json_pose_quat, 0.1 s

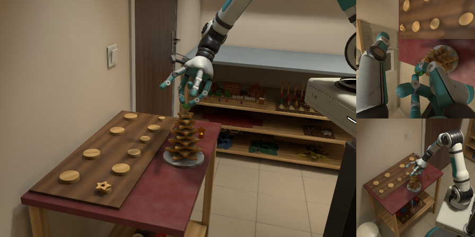R 503 -211 210, 42 50 -76, -85 -9 -53, 70, tips 0 -93 146, 13 -5 146, -12 -17 93, -10 12 148, -86 -28 147. Base. Camera 684 790 566, -14 -91 -38, -99 14 4
{"arm": {"position": [0.503, -0.211, 0.210], "rotation": [0.347, -0.738, 0.578, -0.012], "gripper": 0.070, "thumb": [0.000, -0.093, 0.146], "index": [0.013, -0.005, 0.146], "middle": [-0.012, -0.017, 0.093], "ring": [-0.010, 0.012, 0.148], "little": [-0.086, -0.028, 0.147]}, "base": [0.000, 0.000, 0.000]}

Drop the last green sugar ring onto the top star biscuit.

{"arm": {"position": [0.503, -0.211, 0.198], "gripper": 0.055, "index": [0.007, -0.002, 0.143], "ring": [-0.005, 0.008, 0.143], "little": [-0.085, -0.028, 0.147]}}
